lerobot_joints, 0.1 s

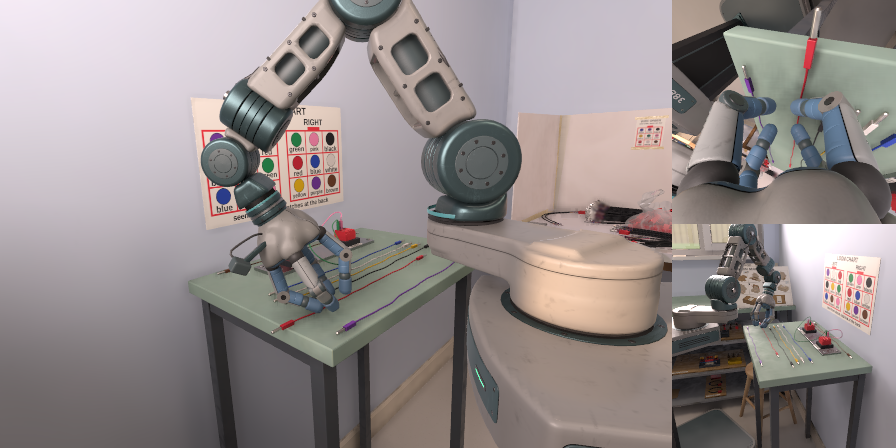R joints 48 -61 25 118 7 67 77, 380 -101 879, -49 -16 -86, 34 -94 -2, 36, tips 0 -27 157, 25 0 157, 0 28 158, -27 0 158. Torso joints 578. Base. Camera 239 434 1120, 22 -95 -22, -98 -22 -4
{"j1.pos": 48.4, "j2.pos": -60.8, "j3.pos": 25.2, "j4.pos": 118.2, "j5.pos": 7.2, "j6.pos": 67.3, "j7.pos": 76.6, "grip.pos": 22, "thumb_x.pos": 0.0, "thumb_y.pos": -27.5, "thumb_z.pos": 157.0, "index_x.pos": 25.0, "index_y.pos": 0.0, "index_z.pos": 156.8, "middle_x.pos": 0.0, "middle_y.pos": 27.5, "middle_z.pos": 157.6, "ring_x.pos": -27.3, "ring_y.pos": 0.0, "ring_z.pos": 157.6, "t1.pos": 577.7, "forward.pos": 0.0, "left.pos": 0.0, "turn_left.pos": 0.0}

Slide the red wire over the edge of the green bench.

{"j1.pos": 44.7, "j2.pos": -59.0, "j3.pos": 26.8, "j4.pos": 115.5, "j5.pos": 4.3, "j6.pos": 68.4, "j7.pos": 80.8, "grip.pos": 23, "thumb_x.pos": 0.0, "thumb_y.pos": -27.7, "thumb_z.pos": 157.1, "index_x.pos": 31.3, "index_y.pos": 0.0, "index_z.pos": 158.7, "middle_x.pos": 0.0, "middle_y.pos": 28.0, "middle_z.pos": 157.2, "ring_x.pos": -27.3, "ring_y.pos": 0.0, "ring_z.pos": 156.9, "t1.pos": 577.6, "forward.pos": 0.0, "left.pos": 0.0, "turn_left.pos": 0.0}
